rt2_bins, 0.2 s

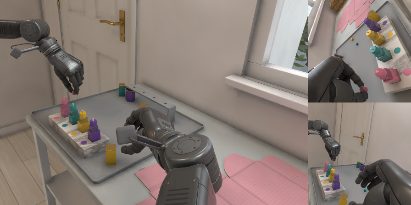R 431 -184 158, -9 71 -70, 66 57 50, 36, tips 15 21 124, 21 72 125, 4 72 125, -12 73 122, -28 75 109. L 502 219 109, 25 8 -97, -30 95 1, 1, tips 15 -36 125, 15 -60 126, 6 -44 67, -10 -41 60, -22 -41 54. Base. Camera 149 -551 472, 62 65 -44, 74 -67 5

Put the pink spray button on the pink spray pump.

0 128 128 128 128 128 128 158 128 128 128 128 128 128 128 128 128 128 128 128 128 128 128 109 118 139 129 129 151 255 128 127 128 128 129 128 128 128 128 128 128 128 128 128 128 128 128 128
